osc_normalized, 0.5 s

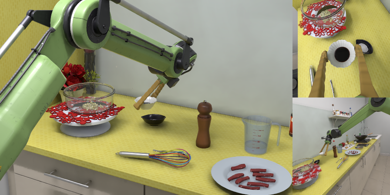R 992 107 1018, 6 60 -79, 100 -9 0, 87. Camera -454 -716 1631, 82 46 -34, 49 -87 0

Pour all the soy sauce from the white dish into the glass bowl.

[-0.055, 0.539, 0.304, -0.002, 0.009, 0.101, -0.37]
